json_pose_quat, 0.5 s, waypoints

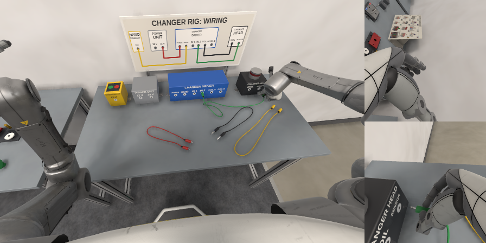R 699 -552 46, 59 13 -79, -11 -96 -25, 0, tips 18 39 122, 19 62 123, 7 49 67, -11 47 60. L 557 450 441, 100 -6 5, -8 -95 31, 104, tips 9 10 133, 25 -112 135, 7 -113 135, -11 -113 131. Base. Head -7 53. Camera 129 -10 626, 60 -7 -80, -12 -99 0
{"right": {"position": [0.699, -0.552, 0.046], "rotation": [0.100, -0.943, 0.093, -0.305], "gripper": 0.000, "thumb": [0.018, 0.039, 0.122], "index": [0.019, 0.062, 0.123], "middle": [0.007, 0.049, 0.067], "ring": [-0.011, 0.047, 0.060]}, "left": {"position": [0.557, 0.450, 0.441], "rotation": [0.137, 0.682, 0.087, 0.713], "gripper": 0.104, "thumb": [0.009, 0.010, 0.133], "index": [0.025, -0.112, 0.135], "middle": [0.007, -0.113, 0.135], "ring": [-0.011, -0.113, 0.131]}, "base": [0.000, 0.000, 0.000], "head": [-0.120, 0.923]}

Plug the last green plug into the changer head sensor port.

{"right": {"position": [0.711, -0.551, 0.051], "rotation": [0.117, -0.954, 0.056, -0.270], "thumb": [0.020, 0.053, 0.116], "index": [0.021, 0.050, 0.117]}, "left": {"rotation": [0.137, 0.682, 0.088, 0.713]}}
